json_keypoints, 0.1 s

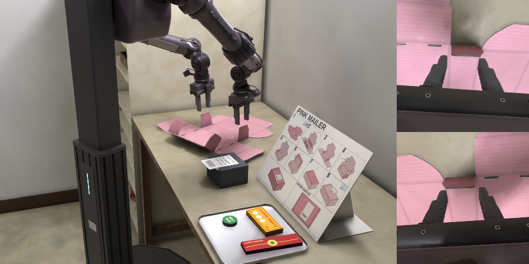R 520 -112 101, 9 0 -100, -100 0 -9, 48. L 522 114 102, 9 0 -100, 100 -1 9, 47. Base. Camera -938 -1311 827, 65 65 -38, 71 -71 0
{"right": {"points": [510.0, -112.8, 220.3, 554.4, -112.5, 103.7, 486.5, -112.2, 97.8]}, "left": {"points": [511.0, 114.4, 221.7, 555.3, 113.7, 105.2, 488.3, 114.0, 99.1]}, "base": [0.0, 0.0, 0.000]}

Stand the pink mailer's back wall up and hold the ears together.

{"right": {"points": [529.2, -112.0, 210.6, 574.8, -112.1, 94.5, 507.0, -111.9, 87.8]}, "left": {"points": [529.8, 113.8, 212.9, 575.7, 113.6, 97.0, 508.7, 114.0, 90.0]}, "base": [-0.1, 0.0, 0.000]}
